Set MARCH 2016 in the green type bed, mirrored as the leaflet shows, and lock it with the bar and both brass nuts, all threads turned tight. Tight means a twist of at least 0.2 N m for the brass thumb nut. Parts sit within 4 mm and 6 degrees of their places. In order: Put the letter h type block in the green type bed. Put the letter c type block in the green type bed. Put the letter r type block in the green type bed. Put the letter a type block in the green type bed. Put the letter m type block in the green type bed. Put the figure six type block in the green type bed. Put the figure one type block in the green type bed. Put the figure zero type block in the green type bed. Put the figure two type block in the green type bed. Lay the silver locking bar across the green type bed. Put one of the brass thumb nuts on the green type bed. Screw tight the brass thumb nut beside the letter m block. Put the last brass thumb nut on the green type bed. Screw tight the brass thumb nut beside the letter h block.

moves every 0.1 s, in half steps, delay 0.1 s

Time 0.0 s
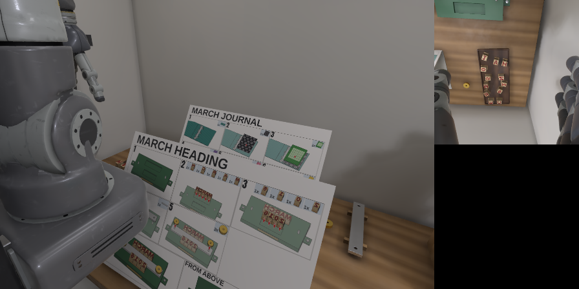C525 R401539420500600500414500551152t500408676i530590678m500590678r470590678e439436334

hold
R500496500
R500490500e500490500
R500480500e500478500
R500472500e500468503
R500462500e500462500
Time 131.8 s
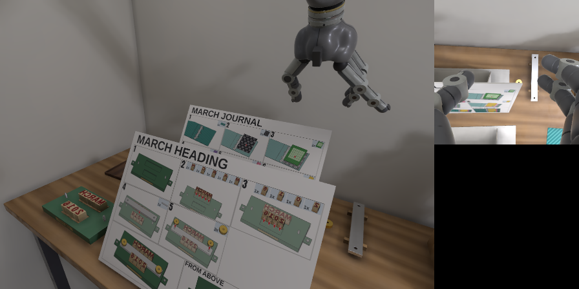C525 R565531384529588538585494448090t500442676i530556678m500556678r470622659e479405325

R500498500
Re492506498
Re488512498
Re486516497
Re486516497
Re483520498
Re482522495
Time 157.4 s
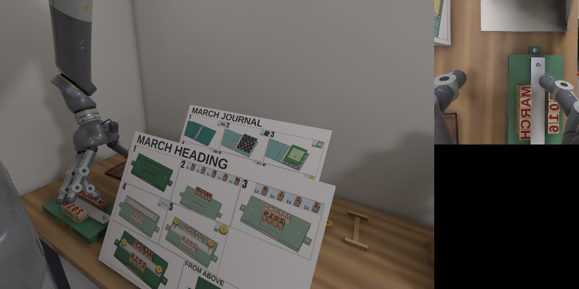C525 R434594384534590473446495416102t500431676i530625657m500556678r470625657e446453354

R528500583510500510500t500509500m500488494
R527500585510500510500t500510499m500488488
R527500585509500512500t500510499m500487484
R528500583509502512500t500510500m500489489
R528500583510502510500t500510499m500490494
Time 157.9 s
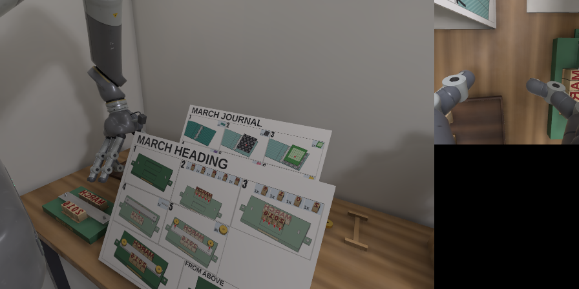C525 R441594408524595480445496416067t500444676i530625657m500535663r470625657e454459356

R528500583510500510500t500512491m500498498
R528500583510500510500t500512487m500496499
R527500580510502510500t500512484m500498500
R526500575510502510500t500511489
R524500570510500510500t500509494
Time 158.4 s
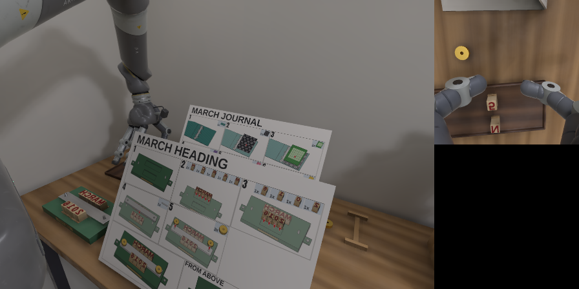C525 R449594431514598487444497417041t500463661i530625657m500528660r470625657e460469360

R521500559509500509500t500502502m500498500
R516502550508502506500i500497502m500490496r500495504
R518502539508502506500t500499500i500499500m500500501r500499500
R527500526508504506500t500503498i500501499m500503501r500501499
R554502509510512507500
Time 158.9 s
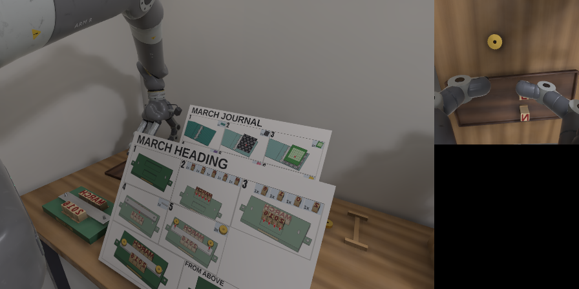C525 R454594445506600494443498418032t500467659i530623658m500523659r470622659e463478363

R573506496510520510500e567500472
R556514489509516509500
R525524486t500501500
R502530488502502501500
R497532489
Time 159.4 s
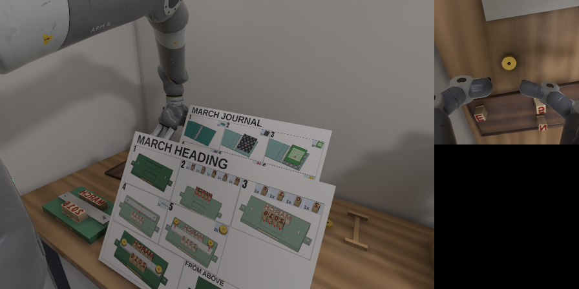C525 R466598444500600500434500425033t500470658i530625657m500527660r470625657e475480359

R500526491
R499518493
hold
R499502497
hold
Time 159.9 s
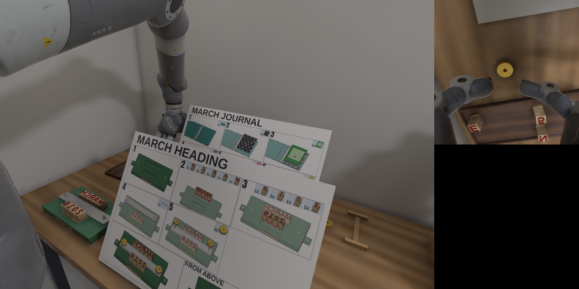C525 R466603442500600500434500425033t500470658i530625657m500527660r470625657e475481359

hold
R500512500
R500524500
R500528500
R502524501
R500524500
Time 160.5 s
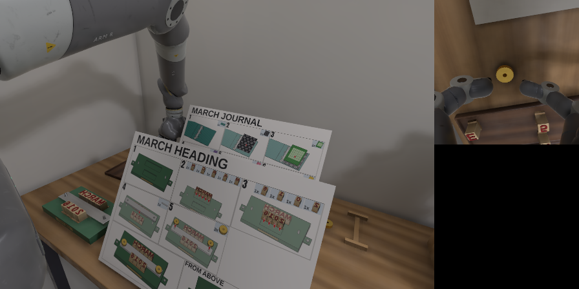C525 R466608442500600500434500425033t500470658i530625657m500527660r470625657e475484360

R500526500
R500526500
R500526500
R500520500
R500512500
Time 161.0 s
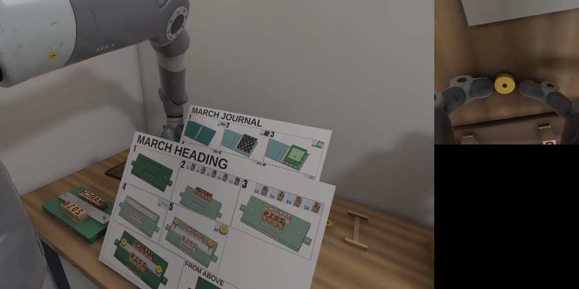C525 R466615442500600500434500425033t500470658i530625657m500527660r470625657e475489362

hold
R500504500
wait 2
R501498498t500500501m500500501
R501492498
R500488500
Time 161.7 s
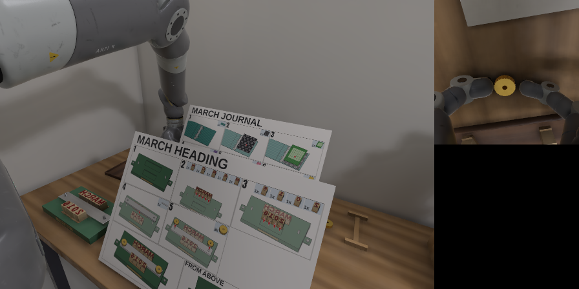C525 R466616442500600500434500425033t500471658i530625657m500527660r470625657e475490362

R500488500t500504500m500496500
R500492500t500505500m500495500
Rm500495500
Rt500504500m500495500
Rm500495500
